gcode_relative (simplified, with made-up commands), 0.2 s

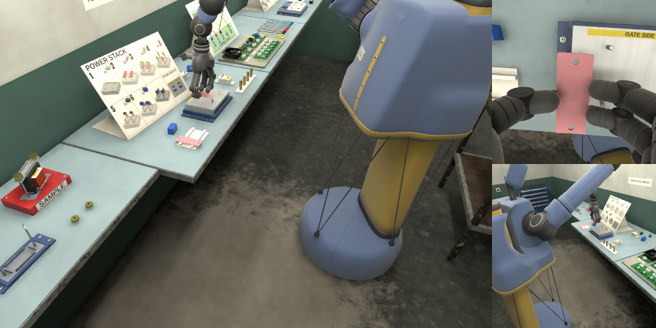R 779 -72 924, 5 2 -100, -44 -90 -4, 27, tips 0 -26 158, 15 23 160, -15 24 160. Base. Camera 753 1184 1579, -10 -77 -63, -99 11 3

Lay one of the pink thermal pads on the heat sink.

G91 G1 X-5.0 Y-29.3 Z-8.7 A-0.7 B2.4 C0.2 S12.5
